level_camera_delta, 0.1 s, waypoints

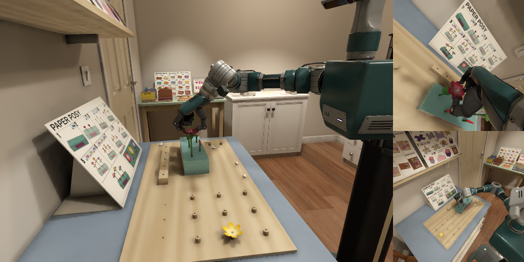R -29 244 711, -4 99 13, -99 -3 -11, 22, tips 17 21 106, 17 73 108, 6 43 74, -10 40 66, -22 40 60. Base. Camera 404, -1 32 95, 100 3 0

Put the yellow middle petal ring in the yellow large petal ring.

R500500500500500500499t500500500i500500500m500500500r500500499l500500500 B500500500
